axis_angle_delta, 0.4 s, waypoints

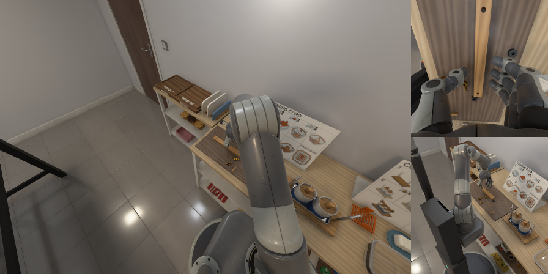R 545 356 85, -1 -1 -100, 99 -13 -1, 46, tips 0 -36 176, 30 34 178, 0 33 178, -30 33 178. Base. Camera 3 199 836, 51 34 -79, 55 -83 0

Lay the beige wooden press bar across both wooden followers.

position: 0.0 0.2 -0.6; rotation: 0.81 -0.58 0.06 0.5; gripper: 4.6; thumb: 0.0 0.0 0.0; index: 0.0 0.0 0.0; middle: 0.0 0.0 0.0; ring: 0.0 0.0 0.0
base: 0.1 0.0 0.0
